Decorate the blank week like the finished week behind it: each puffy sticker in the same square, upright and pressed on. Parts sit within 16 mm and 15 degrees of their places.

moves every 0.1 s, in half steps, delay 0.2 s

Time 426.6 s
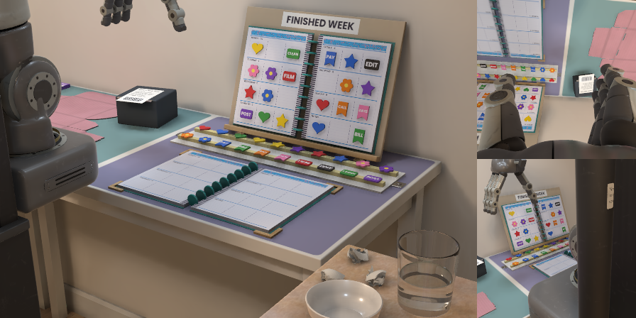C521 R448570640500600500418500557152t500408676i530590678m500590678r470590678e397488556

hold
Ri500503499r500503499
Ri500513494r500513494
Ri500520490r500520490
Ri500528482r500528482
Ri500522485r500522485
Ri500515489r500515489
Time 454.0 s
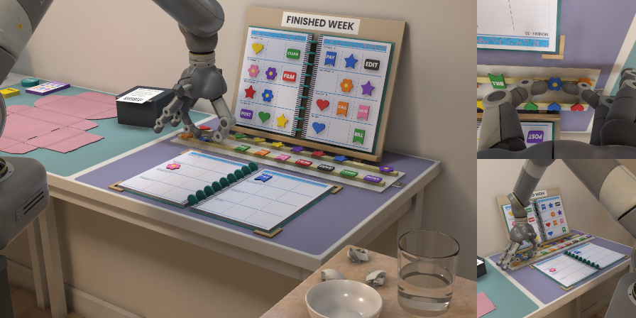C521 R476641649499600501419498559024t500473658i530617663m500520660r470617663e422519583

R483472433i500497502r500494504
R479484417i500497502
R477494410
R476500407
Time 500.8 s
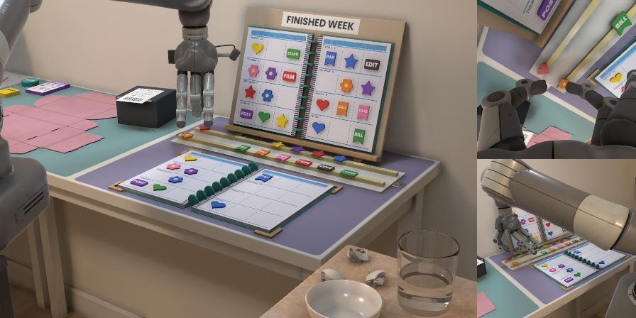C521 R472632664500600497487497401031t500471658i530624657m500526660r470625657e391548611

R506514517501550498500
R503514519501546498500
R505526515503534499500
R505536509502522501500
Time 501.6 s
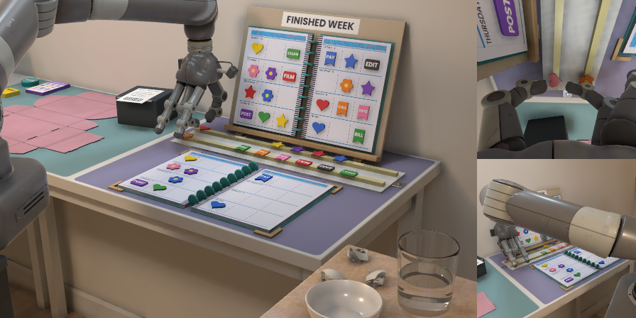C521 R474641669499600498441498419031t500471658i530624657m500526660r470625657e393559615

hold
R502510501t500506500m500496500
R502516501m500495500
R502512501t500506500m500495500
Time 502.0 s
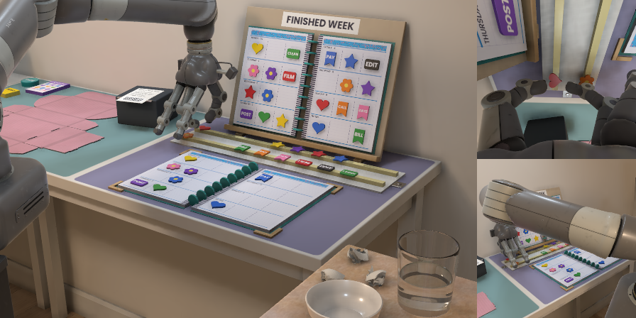C521 R474641669499600498441498419030t500472658i530624657m500526660r470625657e393560615

R500504500m500495500
Rt500502500m500495500
Rt500502500m500495500
Rt500498500m500498500
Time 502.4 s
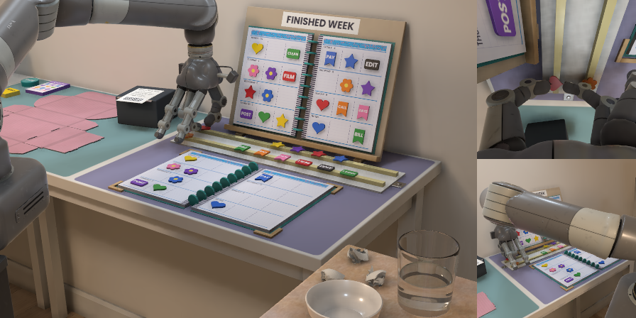C521 R474643669499600498441498419019t500477658i530624657m500520660r470625657e393561616

Rt500500499i500498502m500497498r500499501
Ri500495504r500496503
R500498500t500502499i500494505m500496498r500494505
R500494500i500493506
R501486498i500495504r500493506
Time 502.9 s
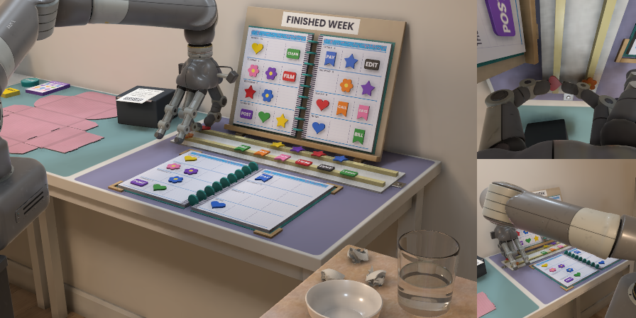C521 R474643669499600498441498419018t500476658i530621660m500518660r470621660e393561616

R501472492i500494505r500493505
R504462480i500494505r500495503
R507462454i500495504r500499500e486468492
R515472424r500497502e480464490
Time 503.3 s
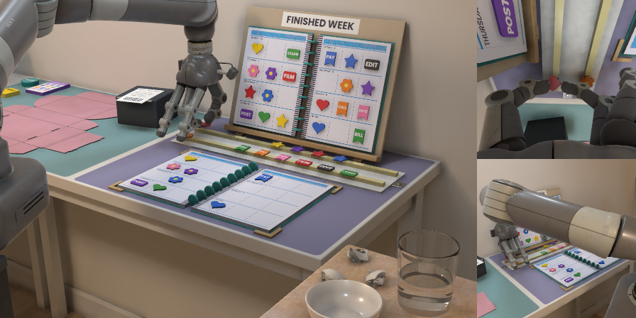C521 R474637667499600498441498419018t500476658i530614665m500518660r470613666e392557615

R518486406i500500499e484460487
R519496398499500502500i500500499e488466487
R519500396i500499500
R520500394
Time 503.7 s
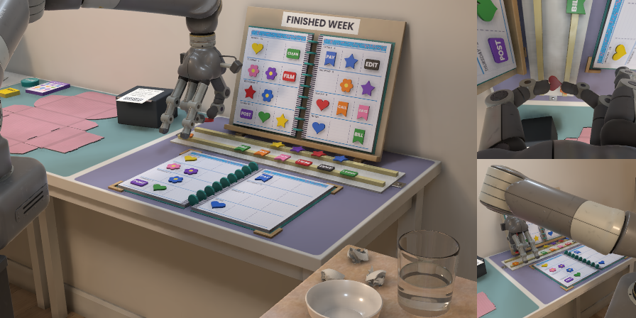C521 R478634651499600499441499419018t500476658i530611667m500518660r470611667e388549612

R518500393
R520500394
R520500394
R520500394
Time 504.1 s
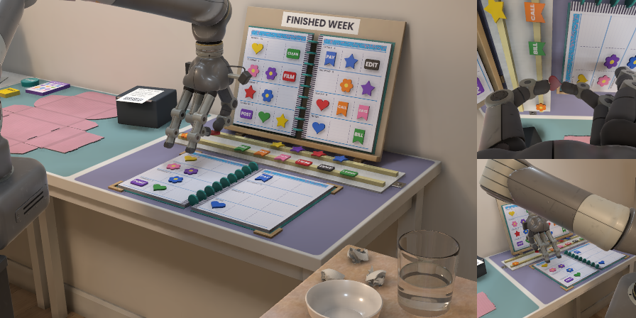C521 R482634627499600499442499419018t500476658i530610667m500518660r470610668e389541608

R519498396
R519498396
R520500394
R520502394
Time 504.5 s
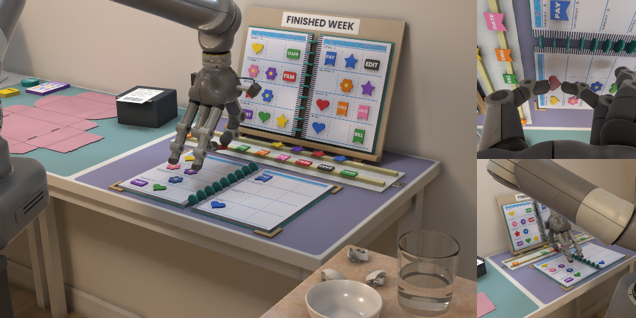C521 R487634604499600499442499419018t500476658i530610668m500518660r470610668e394534604

R519506396497500501500e539488487
R517512401
R514528426
R508542452
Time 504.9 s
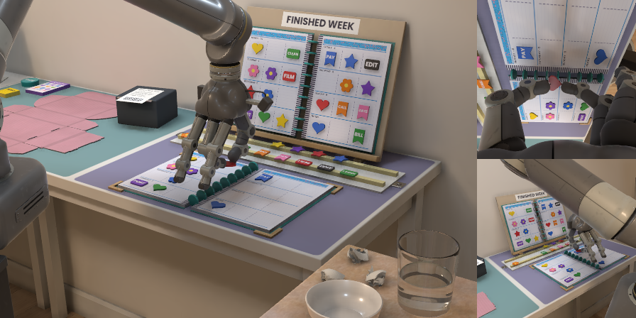C521 R491635580498600499442498419018t500476658i530610668m500518660r470610668e403531601

R504540478
R501528492
R499514497
R500504500
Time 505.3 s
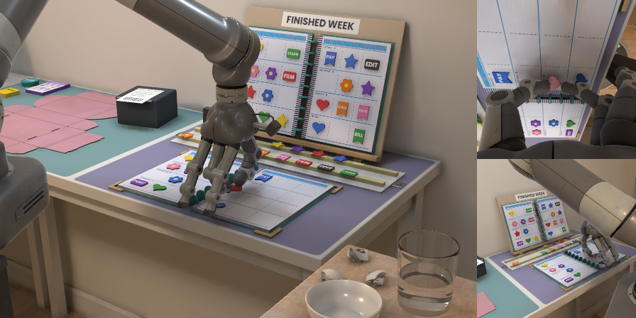C521 R493643571498600498442498419018t500476658i530610668m500518660r470610668e409534601

hold
hold
R500502500m500498500
R500506500t500501500m500499500
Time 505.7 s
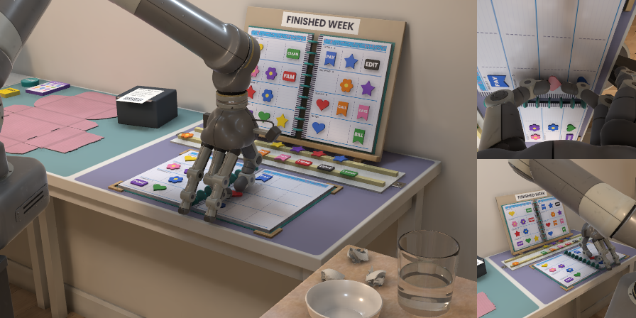C521 R493644571498600498442497419018t500476658i530610668m500518660r470610668e409534601

Rt500499500m500501500
Rt500497500m500502499
Rt500496500m500504500
R500498500t500495500i500505497m500507500r500505496
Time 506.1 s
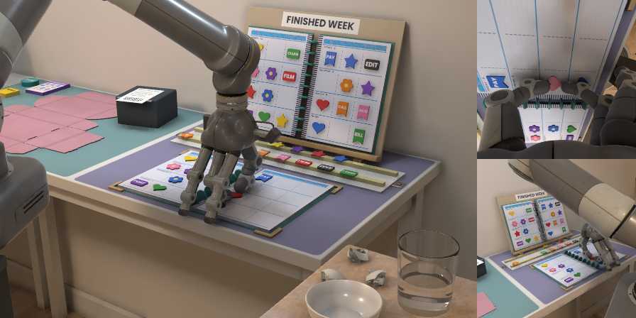C521 R493645571498600498442497419019t500476658i530610668m500519660r470610668e409535602

R498488499497500503500i500510493r500510493
R495480496494500504500i500511492r500511491
R486486482491500505500i500509493m500502500r500509493
R479500470491500505500i500506495r500504496
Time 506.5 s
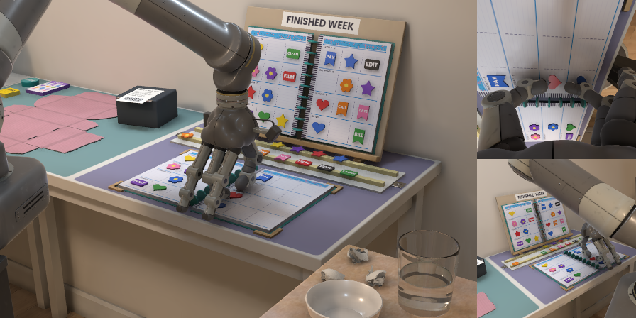C521 R493642571497600496442495419030t500472658i530618662m500525660r470620662e408534602

R485516479494500504500r500503497
R494524493r500505496
R500516500
R499512497
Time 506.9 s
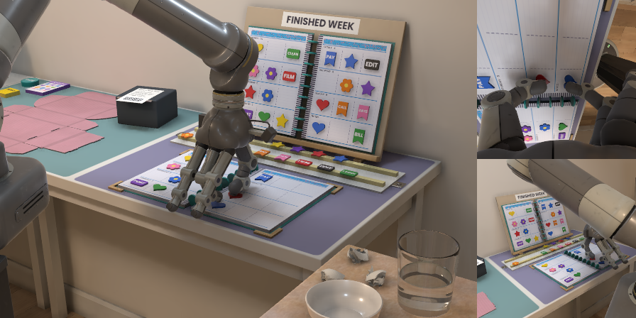C521 R490644567495600492442490419030t500472656i530624657m500526660r470619662e408535602

Rr500505496
Rt500499503
R497506497t500495504m500504500r500502498
R499486497499494502500t500494504
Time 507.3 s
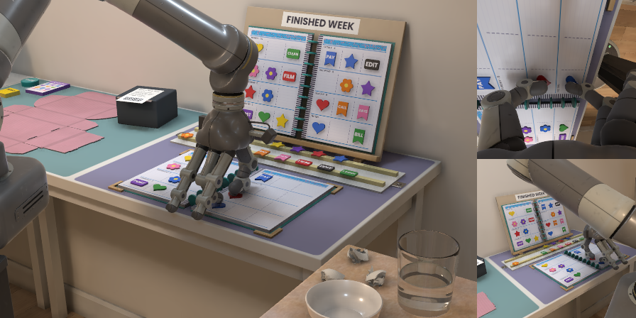C521 R490644567495600492442491419030t500472656i530624657m500526660r470624658e408535602

R504462501499484502500t500493504
R522438515500470500500t500496501
R540430529500456500500t500500499
R563452542502444501500
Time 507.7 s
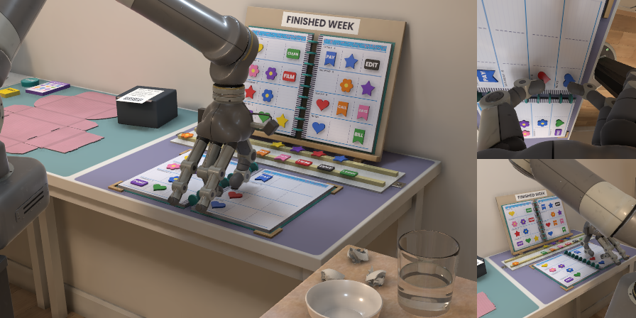C521 R492636568496600492453491412040t500467660i530624657m500530660r470625657e407529599

R579482550503438499500
R586496555504434500500
R585498557504432500500
R586500555504432500500
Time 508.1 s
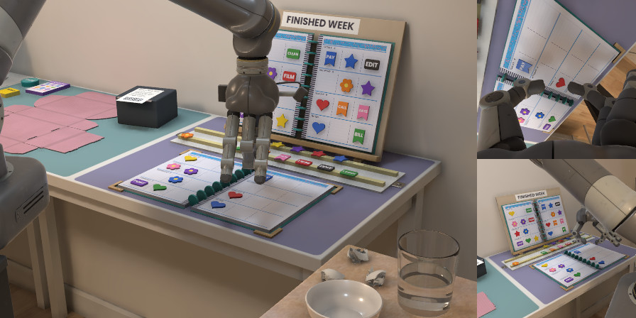C521 R508630579499600492498492400039t500467658i530624657m500530660r470625657e416526593

R586502555506432500500
R588502556506434500500
R586504555504436500500
R578518552504440500500
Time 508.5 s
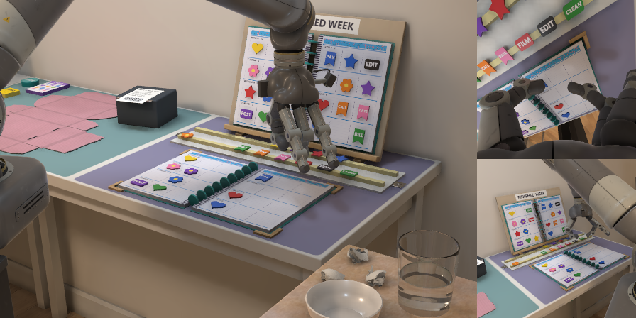C521 R527630591501600495548496412039t500468658i530624657m500530660r470625657e432531588

R567534543504448500500
R545546528504462500500
R521548512504476500500e524534499
R505534504503490499500
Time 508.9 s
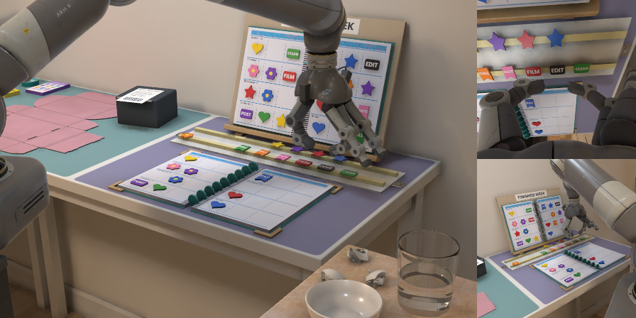C521 R541636601501600498578498438039t500468658i530624657m500530660r470625657e446541585

R499516502
R500506500
hold
hold
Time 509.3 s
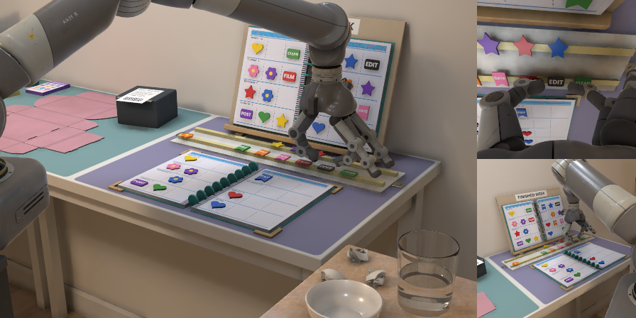C521 R542641601502600499581498441039t500468658i530624657m500530660r470625657e447544585

hold
R498510499t500505500m500495500
R498518499t500506500
R500514500m500495500
